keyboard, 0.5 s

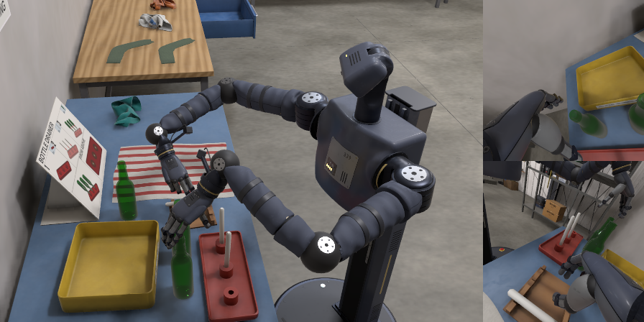R -156 1059 1295, 30 95 -3, 36 -14 -92, 34, tips 15 22 125, 24 71 125, 6 71 125, -10 40 66, -21 39 59. L -124 911 946, 0 100 0, 88 0 48, 96, tips 15 12 123, 21 -106 124, 4 -106 125, -13 -107 122, -28 -104 102. Base. Camera 1163, 1 58 81, 100 -2 0

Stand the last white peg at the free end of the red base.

R> a29 f13 w27 i11 e9 l11
